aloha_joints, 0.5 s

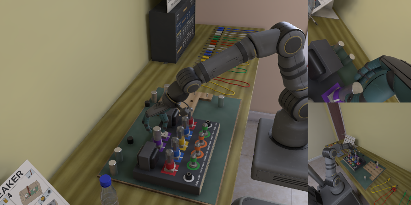R joints -31 15 0 99 -22 32 32, 501 245 134, 1 -1 -100, 97 24 1, 30, tips 13 17 105, 19 59 105, 3 61 105. Torso joints 460. Base. Camera 194 988 781, 32 -77 -55, -94 -35 -5
[-0.549, 0.259, 0.002, 1.724, -0.375, 0.564, 0.562, 0.38, 0.013, 0.017, 0.105, 0.019, 0.059, 0.105, 0.003, 0.061, 0.105, 0.460, 0.000, 0.000, 0.000]

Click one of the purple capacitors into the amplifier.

[-0.533, 0.169, 0.018, 1.802, -0.343, 0.578, 0.539, 0.38, 0.012, 0.018, 0.105, 0.018, 0.060, 0.105, 0.003, 0.061, 0.105, 0.460, 0.000, 0.000, 0.000]
